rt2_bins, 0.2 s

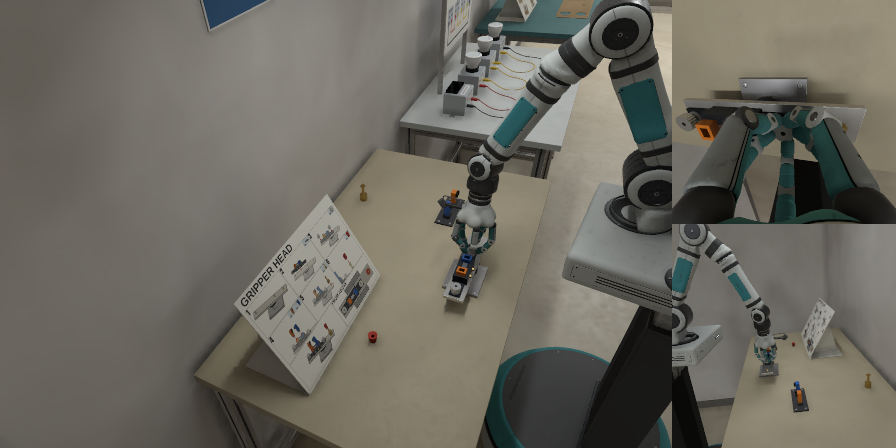R 409 121 89, -2 19 -98, -76 -65 -11, 20, tips 0 -17 146, 13 -8 144, 14 9 143, -7 18 146, -18 -6 147. Base. Camera 112 1067 1004, 49 -59 -64, -82 -57 -9

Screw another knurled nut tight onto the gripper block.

0 129 128 128 128 128 129 247 128 128 128 129 129 129 128 128 128 127 127 128 129 127 128 128 128 128
